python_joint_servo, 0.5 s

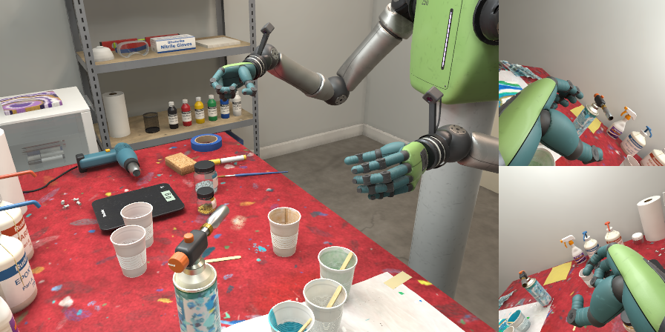R joints 30 20 -24 103 59 -46 46, 598 -7 1071, 5 92 -39, 99 2 16, 20, tips 17 21 107, 17 69 108, 6 44 74, -10 40 66, -22 39 59. L joints -31 29 0 139 128 49 -34, 426 340 1025, 97 -18 -19, -22 -95 -22, 84, tips 15 3 124, 21 -96 125, 4 -97 125, -12 -97 122, -28 -96 107. Camera 695 978 1353, -11 -90 -43, -99 14 -4
right.servo_j([0.530, 0.351, -0.422, 1.791, 1.026, -0.809, 0.807])
right.gripper.move(0.020)
right.move_thumb(0.017, 0.021, 0.107)
right.move_index(0.017, 0.069, 0.108)
right.move_middle(0.006, 0.044, 0.074)
right.move_ring(-0.010, 0.040, 0.066)
right.move_little(-0.022, 0.039, 0.059)
left.servo_j([-0.546, 0.512, -0.004, 2.424, 2.225, 0.857, -0.600])
left.gripper.move(0.084)
left.move_thumb(0.015, 0.003, 0.124)
left.move_index(0.021, -0.096, 0.125)
left.move_middle(0.004, -0.097, 0.125)
left.move_ring(-0.012, -0.097, 0.122)
left.move_little(-0.028, -0.096, 0.107)

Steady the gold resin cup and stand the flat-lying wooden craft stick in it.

right.servo_j([0.576, 0.285, -0.593, 1.644, 1.017, -0.579, 0.419])
right.gripper.move(0.014)
right.move_thumb(0.017, 0.026, 0.107)
right.move_index(0.018, 0.067, 0.108)
right.move_little(-0.021, 0.039, 0.059)
left.servo_j([-0.532, 0.455, -0.164, 2.435, 2.214, 0.946, -0.709])
left.move_middle(0.004, -0.096, 0.125)
left.move_little(-0.028, -0.097, 0.106)
